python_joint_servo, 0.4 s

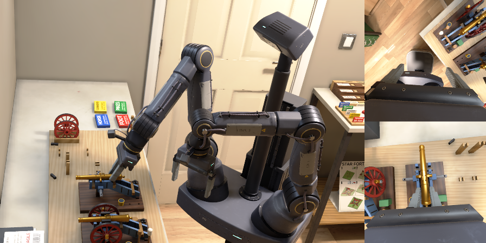R joints 48 -6 32 128 -48 38 61, 355 -378 115, 30 -30 -90, -71 -71 0, 23. L joints -49 31 0 78 -13 86 51, 372 -65 251, 0 0 -100, 0 -100 0, 110. Torso joints 476. Base. Camera 1512 482 1208, -76 -41 -50, -54 83 14
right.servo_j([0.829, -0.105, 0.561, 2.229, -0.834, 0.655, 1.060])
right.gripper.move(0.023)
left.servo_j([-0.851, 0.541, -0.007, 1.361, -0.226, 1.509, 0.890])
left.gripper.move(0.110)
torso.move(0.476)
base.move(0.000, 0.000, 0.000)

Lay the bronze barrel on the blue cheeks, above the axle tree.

right.servo_j([0.834, -0.095, 0.563, 2.237, -0.861, 0.644, 1.085])
right.gripper.move(0.000)
